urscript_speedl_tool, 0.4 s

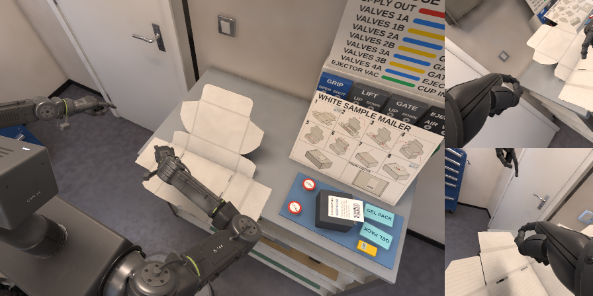R -280 911 544, -26 94 20, -22 -26 94, 0, tips 27 65 79, 24 92 102, 4 33 53, -8 32 49, -19 31 46. L -498 806 692, 24 95 20, -75 31 -58, 0, tips 28 -66 79, 24 -92 102, 4 -34 53, -9 -32 49, -19 -32 46. Base. Camera 1838, -4 84 55, 100 5 0

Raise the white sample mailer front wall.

speedl(in_tool([-0.014, -0.002, 0.022, 0.09, -0.08, -0.06]), a=5) # right
rq_move(255) # right
set_thumb([0.000, 0.000, 0.000]) # right
set_index([0.000, 0.000, 0.000]) # right
set_middle([0.000, 0.000, 0.000]) # right
set_ring([0.000, 0.000, 0.000]) # right
set_little([0.000, 0.000, 0.000]) # right
speedl(in_tool([0.060, 0.015, 0.036, 0.00, 0.01, -0.08]), a=5) # left
rq_move(253) # left
set_thumb([0.000, 0.000, 0.000]) # left
set_index([0.000, 0.000, 0.000]) # left
set_middle([0.000, 0.000, 0.000]) # left
set_ring([0.000, 0.000, 0.000]) # left
set_little([0.000, 0.000, 0.000]) # left
set_base([0.000, 0.000, 0.000])
